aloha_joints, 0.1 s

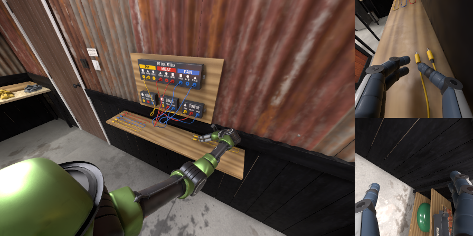R joints 6 -40 132 18 -63 27, 383 -245 737, 85 -24 -47, 23 -63 74, 126, tips 0 -75 146, 12 74 147, -12 74 147. L joints -20 51 49 -49 -78 164, 750 176 906, -6 86 -51, 94 -12 -32, 14, tips 0 16 145, 12 -15 146, -12 -16 147. Torso joints 491. Base. Head 27 34. Camera 111 39 1515, 73 38 -57, 46 -89 0
[-0.354, 0.882, 0.856, -0.855, -1.353, 2.857, 0.11, 0.000, 0.016, 0.145, 0.012, -0.015, 0.146, -0.012, -0.016, 0.147, 0.108, -0.707, 2.305, 0.311, -1.098, 0.475, 1.00, 0.000, -0.075, 0.146, 0.012, 0.074, 0.147, -0.012, 0.074, 0.147, 0.491, 0.000, 0.000, 0.000, 0.478, 0.600]

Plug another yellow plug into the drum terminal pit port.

[-0.313, 0.829, 0.919, -0.827, -1.301, 2.794, 0.08, 0.000, 0.013, 0.144, 0.012, -0.012, 0.145, -0.012, -0.013, 0.146, 0.108, -0.707, 2.305, 0.310, -1.098, 0.475, 1.00, 0.000, -0.075, 0.146, 0.012, 0.074, 0.147, -0.012, 0.074, 0.147, 0.491, 0.000, 0.000, 0.000, 0.478, 0.600]
